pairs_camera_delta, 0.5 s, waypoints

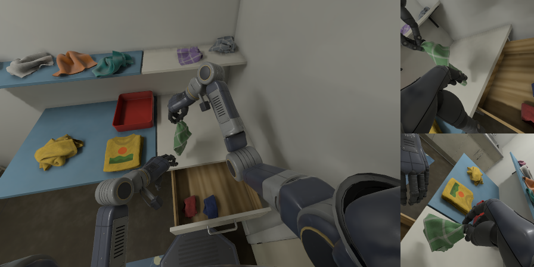R -85 -56 636, -4 55 84, -99 6 -8, 0, tips 14 57 118, 21 67 125, 5 39 121, -13 52 122, -28 54 109. L -131 166 610, 9 48 87, -49 78 -38, 96, tips 15 12 123, 21 -102 125, 4 -106 126, -12 -107 121, -28 -103 103. Base. Head -10 52. Camera 1491, -1 -61 -79

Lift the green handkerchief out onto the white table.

R: position x=-17 y=+21 z=+17 rotation rx=+1.2 ry=-6.2 rz=-14.3 thumb thumb_x=+6 thumb_y=+23 thumb_z=-15 index index_x=-1 index_y=-20 index_z=-6 middle middle_x=+1 middle_y=-4 middle_z=-2 ring ring_x=+0 ring_y=+0 ring_z=+0 little little_x=+0 little_y=+0 little_z=+0 | L: position x=+0 y=+0 z=+0 thumb thumb_x=+0 thumb_y=+0 thumb_z=+0 index index_x=+1 index_y=-3 index_z=-1 middle middle_x=+0 middle_y=+0 middle_z=+0 ring ring_x=+0 ring_y=+0 ring_z=+0 little little_x=+0 little_y=-1 little_z=+0 | base forward=+0 left=+0 turn_left=+0.0
